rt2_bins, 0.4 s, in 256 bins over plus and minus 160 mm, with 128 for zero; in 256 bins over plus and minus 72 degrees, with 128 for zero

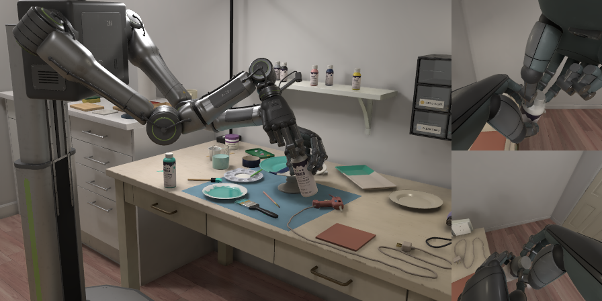R 794 -120 309, 32 13 -94, 26 -96 -4, 24, tips 18 33 148, 30 75 149, 5 76 149, -12 52 66, -26 50 60. L 818 -111 252, 9 -66 -74, -94 19 -29, 40, tips 19 -23 149, 30 -79 149, 7 -81 150, -12 -51 66, -26 -50 60. Camera 945 -1460 682, -25 93 -27, 97 26 0

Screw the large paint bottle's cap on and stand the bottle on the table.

0 128 128 128 128 128 128 152 128 118 128 127 138 129 130 138 129 128 126 134 128 126 131 128 128 128 128 128 128 200 128 128 128 128 128 128 128 128 128 128 128 128 128 128 128
